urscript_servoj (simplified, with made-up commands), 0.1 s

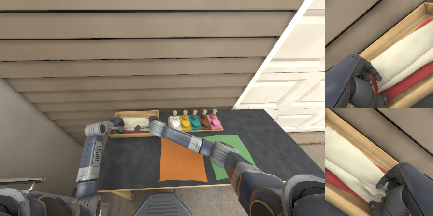R joints 10 44 -76 78 5 -64 66, 543 55 39, 12 10 -99, 99 11 13, 16, tips 15 25 125, 15 68 126, 6 43 74, -10 40 66, -21 39 60. L joints 47 17 -39 90 25 -61 -13, 544 258 37, 11 -9 -99, -99 10 -12, 16, tips 15 -25 124, 15 -68 125, 6 -43 74, -10 -40 66, -22 -39 59. Torso joints 609. Base. Camera 114 -2 671, 70 -3 -72, -4 -100 0
right: servoj([0.1753, 0.7677, -1.3337, 1.3667, 0.0957, -1.1152, 1.1525])
right: rq_move(213)
right: set_thumb([0.015, 0.025, 0.125])
right: set_index([0.015, 0.068, 0.126])
right: set_middle([0.006, 0.043, 0.074])
right: set_ring([-0.010, 0.040, 0.066])
right: set_little([-0.021, 0.039, 0.060])
left: servoj([0.8146, 0.3038, -0.6751, 1.5730, 0.4383, -1.0719, -0.2319])
left: rq_move(213)
left: set_thumb([0.015, -0.025, 0.124])
left: set_index([0.015, -0.068, 0.125])
left: set_middle([0.006, -0.043, 0.074])
left: set_ring([-0.010, -0.040, 0.066])
left: set_little([-0.022, -0.039, 0.059])
set_torso([0.609])
set_base([0.000, 0.000, 0.0000])

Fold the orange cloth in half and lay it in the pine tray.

right: servoj([0.1683, 0.8084, -1.3244, 1.3709, 0.1782, -1.1539, 1.1288])
right: set_middle([0.006, 0.044, 0.074])
right: set_ring([-0.010, 0.040, 0.065])
left: servoj([0.8259, 0.3547, -0.7109, 1.5803, 0.4431, -1.1418, -0.1760])
left: rq_move(214)
left: set_thumb([0.015, -0.026, 0.125])
left: set_index([0.015, -0.068, 0.126])
left: set_little([-0.021, -0.039, 0.058])
set_base([0.000, 0.000, -0.0004])
